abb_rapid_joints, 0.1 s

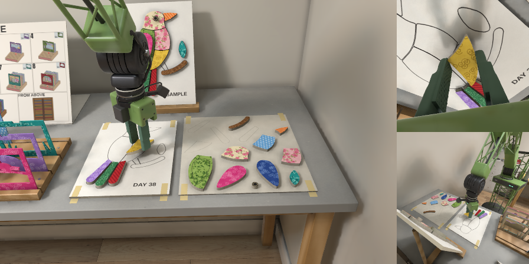R joints -11 50 93 0 36 33, 915 165 27, 0 0 -100, -38 -93 0, 36. Torso joints 628. Camera 358 -220 503, 77 31 -56, 35 -94 -4
MoveAbsJ [-11.0,50.3,93.3,-0.4,36.4,33.5], vmax, fine, tool0;
g_MoveTo 36.2;
Set_torso [628.4];

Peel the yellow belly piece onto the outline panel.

MoveAbsJ [-12.2,50.3,94.3,-0.3,35.5,31.8], vmax, fine, tool0;
g_MoveTo 28.5;
